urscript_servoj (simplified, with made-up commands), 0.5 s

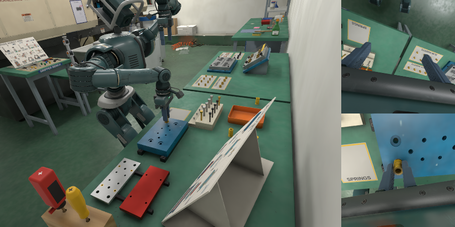R joints 111 65 -119 122 -88 77 -125, 377 -278 78, 0 0 -100, -1 -100 0, 18. L joints 137 36 -89 117 -43 97 -95, 269 103 346, 0 0 -100, 0 100 0, 110. Torso joints 353. Base. Camera 681 -989 565, -31 79 -52, 94 32 -9
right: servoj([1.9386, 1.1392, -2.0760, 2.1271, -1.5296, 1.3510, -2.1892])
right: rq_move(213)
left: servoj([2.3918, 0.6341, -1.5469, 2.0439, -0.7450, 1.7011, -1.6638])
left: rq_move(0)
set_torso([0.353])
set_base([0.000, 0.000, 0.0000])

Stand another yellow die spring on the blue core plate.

right: servoj([1.9460, 1.1411, -2.0702, 2.1291, -1.5221, 1.3606, -2.1897])
right: rq_move(188)
